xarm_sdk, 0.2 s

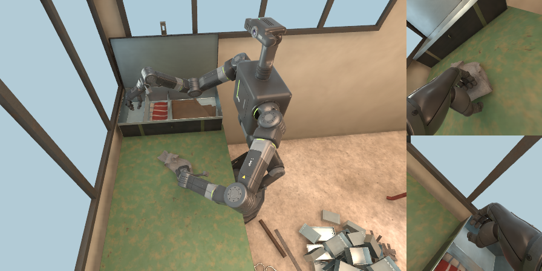R 630 -209 1064, 7 1 -100, 99 14 7, 17, tips 15 31 124, 21 63 125, 4 63 125, -13 63 122, -27 65 110. L 385 169 830, 0 -4 -100, -10 99 -4, 44, tips 15 -17 124, 21 -76 125, 4 -77 125, -13 -77 122, -27 -80 110. Base. Camera 392 777 1933, -10 -63 -77, -99 16 0
right.set_servo_cartesian([630.3, -209.2, 1064.1, 176.0, 0.2, 98.1])
right.set_gripper_position(154)
right.move_thumb(15.4, 30.8, 124.0)
right.move_index(20.8, 63.2, 125.0)
right.move_middle(3.9, 63.1, 125.2)
right.move_ring(-12.7, 63.3, 121.7)
right.move_little(-27.2, 65.4, 109.6)
left.set_servo_cartesian([385.0, 168.9, 829.8, -177.9, -0.4, -174.3])
left.set_gripper_position(393)
left.move_thumb(15.0, -17.3, 124.3)
left.move_index(21.0, -76.5, 125.4)
left.move_middle(4.2, -76.8, 125.5)
left.move_ring(-12.8, -77.0, 121.9)
left.move_little(-27.4, -79.5, 109.6)
base.move(0.0, 0.0, 0.0)

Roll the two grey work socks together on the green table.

right.set_servo_cartesian([630.3, -209.1, 1064.0, 176.0, 0.2, 98.1])
right.set_gripper_position(153)
right.move_thumb(15.4, 30.9, 124.0)
right.move_index(20.8, 63.1, 125.0)
right.move_middle(3.8, 63.7, 125.2)
right.move_ring(-12.7, 63.4, 121.7)
right.move_little(-27.2, 65.6, 109.6)
left.set_servo_cartesian([385.0, 169.0, 828.1, -178.0, -0.3, -174.2])
left.move_thumb(15.1, -17.9, 124.6)
left.move_index(21.0, -76.4, 125.1)
left.move_middle(4.2, -76.9, 125.2)
left.move_ring(-12.8, -76.8, 121.8)
left.move_little(-27.3, -79.3, 109.6)
